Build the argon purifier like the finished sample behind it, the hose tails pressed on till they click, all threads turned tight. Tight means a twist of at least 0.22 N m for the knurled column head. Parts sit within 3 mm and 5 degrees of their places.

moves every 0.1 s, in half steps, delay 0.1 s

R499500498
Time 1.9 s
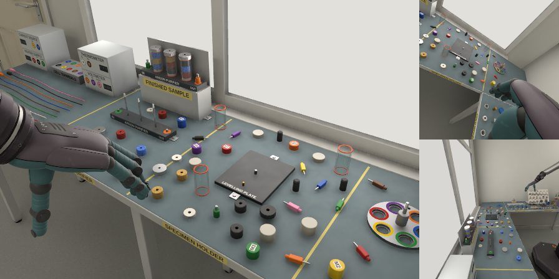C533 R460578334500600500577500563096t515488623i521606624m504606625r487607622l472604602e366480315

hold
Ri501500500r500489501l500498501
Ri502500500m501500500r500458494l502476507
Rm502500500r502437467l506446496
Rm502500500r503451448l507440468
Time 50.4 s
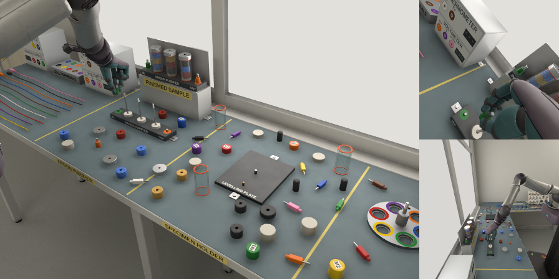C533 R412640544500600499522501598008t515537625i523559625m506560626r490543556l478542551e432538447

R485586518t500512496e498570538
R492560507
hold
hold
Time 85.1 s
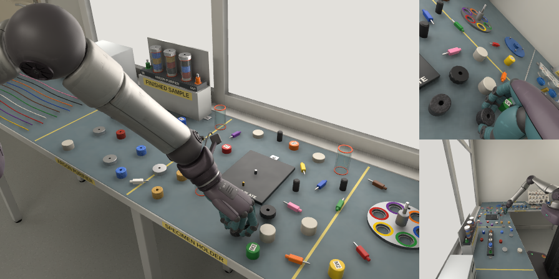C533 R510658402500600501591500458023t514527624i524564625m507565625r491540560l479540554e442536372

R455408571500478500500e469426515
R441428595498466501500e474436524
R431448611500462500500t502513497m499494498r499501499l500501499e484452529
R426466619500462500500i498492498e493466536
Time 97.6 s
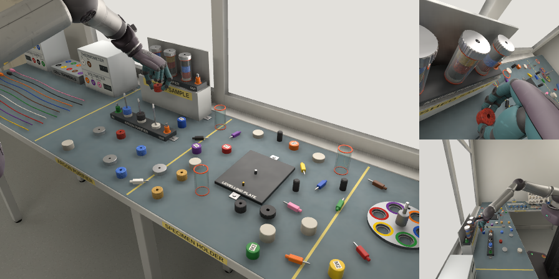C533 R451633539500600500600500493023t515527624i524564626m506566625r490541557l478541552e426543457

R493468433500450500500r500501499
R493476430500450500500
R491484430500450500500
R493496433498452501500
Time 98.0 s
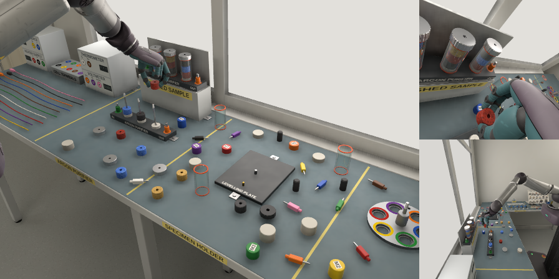C533 R450627528501600500598499522022t515527624i524564626m506566625r490542556l478542551e432530441

R493514438498458501500
R493530451500468500500
R495542466501482502500
R496540481
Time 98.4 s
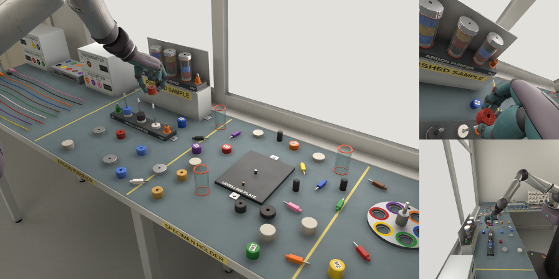C533 R449629519501600500590499543022t515527624i524564626m506566625r490542556l478542551e435527432

hold
hold
hold
hold
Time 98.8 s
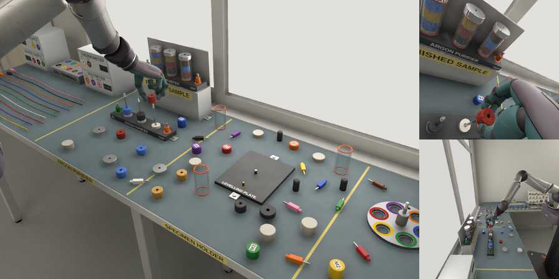C533 R449633518500600500590500544022t515527624i524564626m506566625r490542556l478542551e436529432

R499500498
R501504497
R501508497
R501510497
R499512498
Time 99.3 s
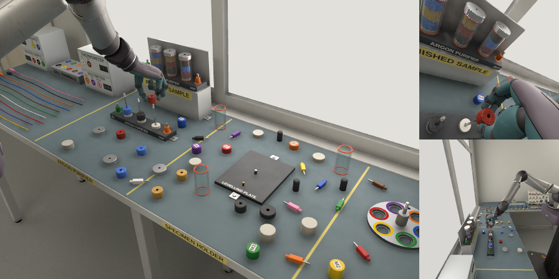C533 R449634518500600500590500544022t515527624i524564626m506566625r490542556l478542551e436529433

R498512497
R498512497
R501512497
R499512498
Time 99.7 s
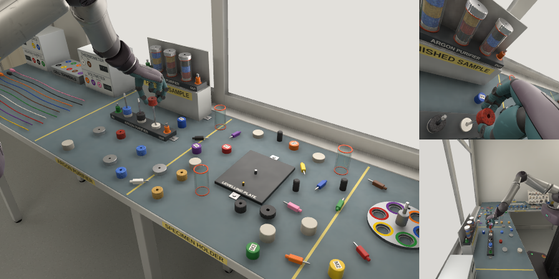C533 R449636517500600500590500544022t515527624i524564626m506566625r490542556l478542551e437531433

hold
hold
hold
hold
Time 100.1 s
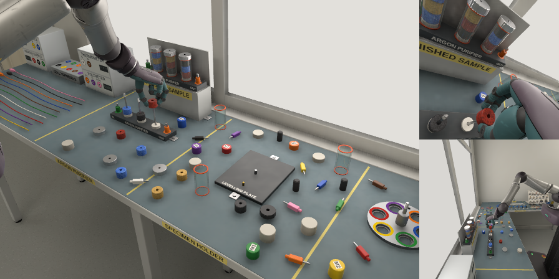C533 R449638518500600500590500544022t515527624i524564626m506566625r490542556l478542551e437531434

R501510497e507514501
R501524497
R501546497
R499560498
R499568498
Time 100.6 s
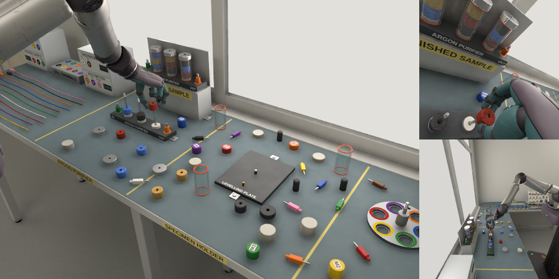C533 R449642518500600500590500544022t515527624i524564626m506566625r490542556l478542551e438536435

R499568498
R498558497
R500546496t502511497i498493498m500495498r500501500
R501528497t501504499i499498499m500498499
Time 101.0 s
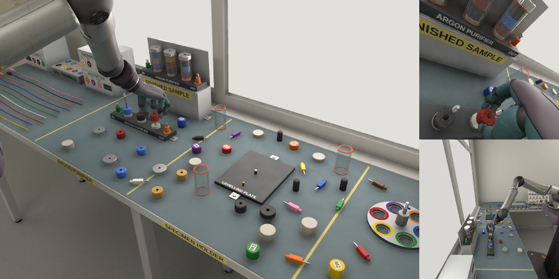C533 R449653518500600500590500544022t515527624i524564626m506566625r490542556l478542551e439542438

Rt500499500i500501500m500501500r500499500
R499506498t500497500i501503500m500504500r500499500
Rt500496500i500505500m500505500
Rt500493500i500510500m500507500r500500503l501498502
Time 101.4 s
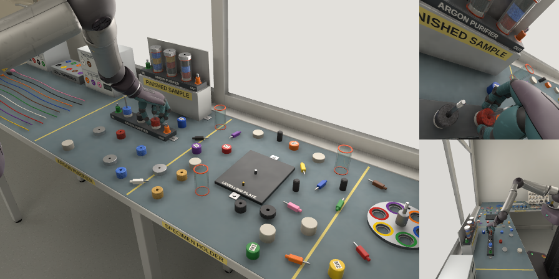C533 R449655518500600500590500544027t515525624i524565626m506567625r490542556l478542551e439543439

Rt500496500i499507500m500504500r500499504l501497503
Rr500499507l500498505
hold
R499488498i500499500r500500504l500500503e503498494
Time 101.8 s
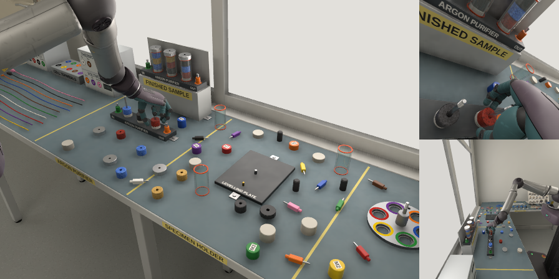C533 R449656518500600500590500544039t515520624i524574626m506573625r490540562l478539556e439544439

R499470498
R501440497t500501500r500500502l501500502
R500408496
R500386484500502500500l500500502
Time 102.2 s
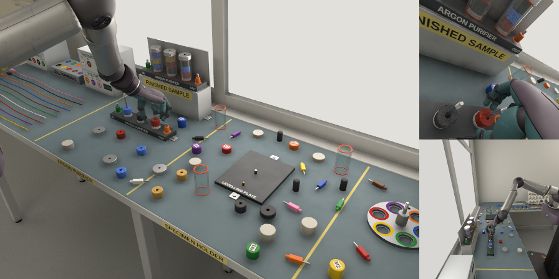C533 R449651518500600500590500544038t515520624i524573626m506573625r490541565l479539558e439539437

R504382461500508500500l500500501e485414444
R507404430500516500500e488422433
R512442395500526500500e494436428
R515476370500534500500e497450429
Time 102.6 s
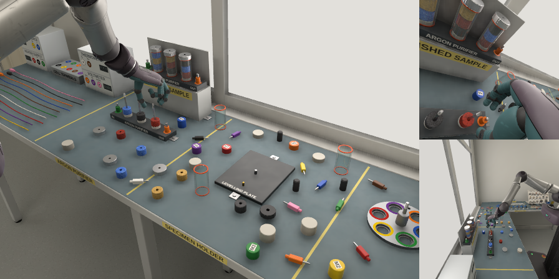C533 R450634511500600500592500540038t515520624i524573626m506573625r490540566l479539559e437526427

R517498358500538500500e501462431
R520510354500538500500e501470431
R519512352498538501500e501474431
R519514352498538501500e499478432
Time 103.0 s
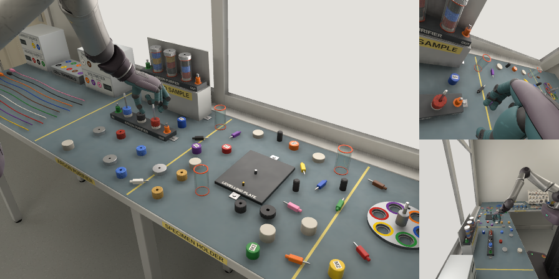C533 R452633490500600501598500521038t515521624i524573626m506573625r490540566l479539559e437520416

R517514353498538501500e499480432
R517514353500538500500e496482431
R517514353500538500500e495482429
R517516353499538498500e494488432
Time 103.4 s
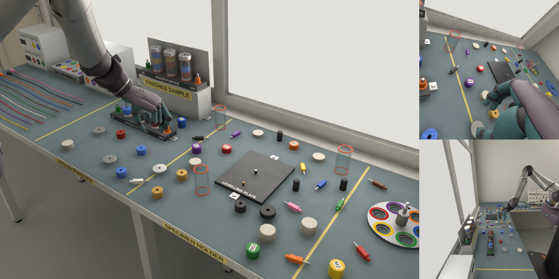C533 R456636467500600500600500500038t515521624i524573626m506573625r490540566l479539559e436517405

R515524354500540500500e498496435
R514542369498536501500e510516444
R512568390500530500500e528544459
R508584420498520501500e540566478
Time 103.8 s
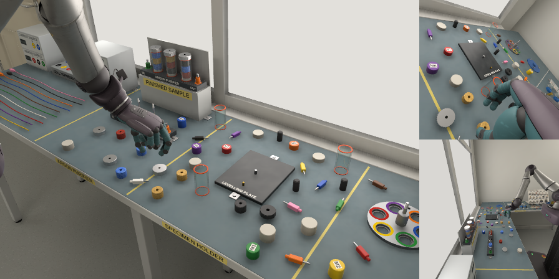C533 R458639447500600501598500482038t515520624i524573626m506573625r490540566l479539559e436516397

R503584452e542572493
R501564477
hold
R498516497
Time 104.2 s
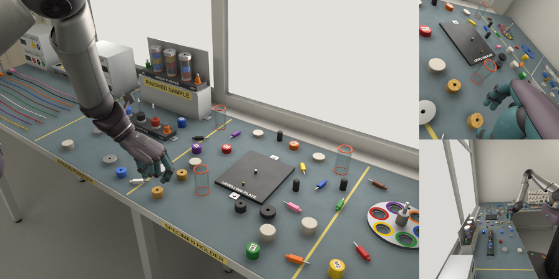C533 R459652437499600500596500473038t515521624i524573626m506573625r490541566l479539559e443528394

hold
hold
hold
hold
hold
